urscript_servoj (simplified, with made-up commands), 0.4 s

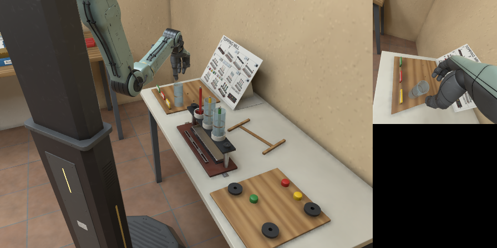R joints -1 8 98 6 -70 -10, 626 50 207, -1 -1 -100, 98 20 -1, 59, tips 19 17 149, 31 95 150, 8 95 150, -13 48 80. Torso joints 823. Base. Camera -599 -684 898, 71 40 -58, 48 -88 -2
servoj([-0.0199, 0.1390, 1.7129, 0.1067, -1.2263, -0.1818])
rq_move(124)
set_thumb([0.019, 0.017, 0.149])
set_index([0.031, 0.095, 0.150])
set_middle([0.008, 0.095, 0.150])
set_ring([-0.013, 0.048, 0.080])
set_torso([0.823])
set_base([0.000, 0.000, 0.0000])

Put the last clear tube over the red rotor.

servoj([-0.0382, 0.1533, 1.5658, 0.1270, -1.0876, -0.2058])
rq_move(123)
set_base([0.000, 0.000, 0.0004])
